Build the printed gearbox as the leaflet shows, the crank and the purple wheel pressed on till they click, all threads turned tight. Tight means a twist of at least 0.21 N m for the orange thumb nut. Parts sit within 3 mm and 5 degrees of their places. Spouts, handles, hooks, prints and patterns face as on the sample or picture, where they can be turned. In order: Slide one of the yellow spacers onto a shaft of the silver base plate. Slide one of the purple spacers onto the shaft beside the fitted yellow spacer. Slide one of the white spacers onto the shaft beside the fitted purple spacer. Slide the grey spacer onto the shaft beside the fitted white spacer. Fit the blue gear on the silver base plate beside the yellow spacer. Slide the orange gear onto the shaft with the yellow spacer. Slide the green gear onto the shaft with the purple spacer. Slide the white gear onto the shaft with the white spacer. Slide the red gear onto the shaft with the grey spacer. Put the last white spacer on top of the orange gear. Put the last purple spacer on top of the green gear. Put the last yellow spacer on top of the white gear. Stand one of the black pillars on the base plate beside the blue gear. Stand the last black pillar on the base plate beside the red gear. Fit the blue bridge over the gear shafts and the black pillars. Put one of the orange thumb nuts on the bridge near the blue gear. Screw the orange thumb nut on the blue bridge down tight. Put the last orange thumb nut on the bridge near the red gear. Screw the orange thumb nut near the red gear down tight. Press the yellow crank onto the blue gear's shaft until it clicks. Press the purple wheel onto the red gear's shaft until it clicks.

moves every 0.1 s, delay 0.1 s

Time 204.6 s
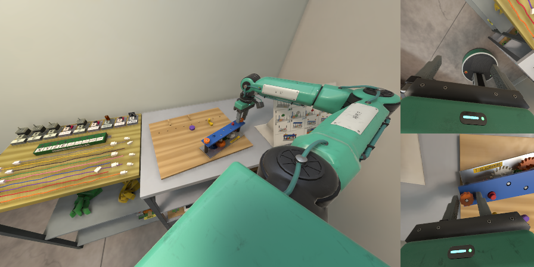C544 R558621400501600500419500442039e622555334 L361583260501600500569500572110e357538167 E454544

hold
hold
hold
R500499499500513500500
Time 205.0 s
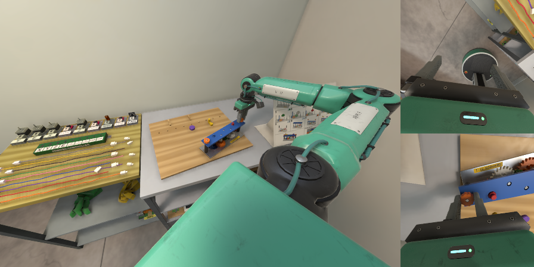C544 R558621401501600499419500441028e622555334 L361583260501600500569500572110e357538167 E454544

R500499499500535500500
R500499499500551500500e499502502
R500499499500557500500
R500499499500557500500
